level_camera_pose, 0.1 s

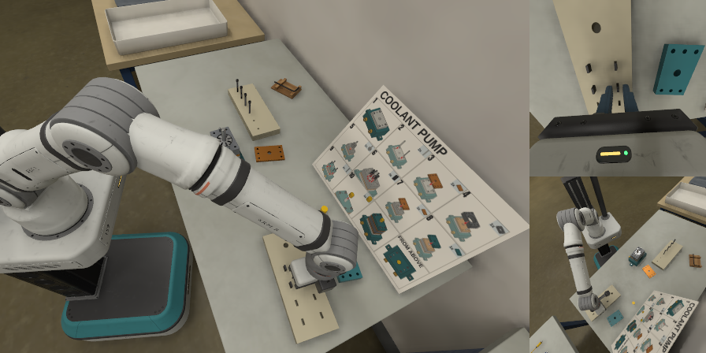R 141 657 161, 1 100 0, 95 -1 30, 18. Base. Camera 693, 5 83 56, 100 -5 0
R535664290501600500595499530018 B500500500

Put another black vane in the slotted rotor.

R535664290501600500595499530001
